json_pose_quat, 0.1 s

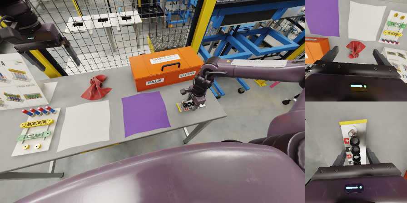R 416 -340 16, 0 0 -100, 100 0 0, 64. L 529 225 345, 0 0 -100, 0 100 0, 110. Base. Head -14 57. Camera 123 -18 619, 52 -13 -84, -25 -97 0
{"right": {"position": [0.416, -0.340, 0.016], "rotation": [0.000, -0.708, -0.706, 0.000], "gripper": 0.064}, "left": {"position": [0.529, 0.225, 0.345], "rotation": [0.001, 0.000, -1.000, -0.001], "gripper": 0.110}, "base": [0.000, 0.000, 0.000], "head": [-0.249, 1.001]}

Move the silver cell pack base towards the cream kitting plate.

{"right": {"position": [0.416, -0.339, 0.016], "rotation": [0.001, -0.708, -0.706, 0.000], "gripper": 0.054}, "left": {"position": [0.530, 0.225, 0.344], "rotation": [0.000, 0.000, -1.000, 0.000]}, "head": [-0.248, 1.000]}
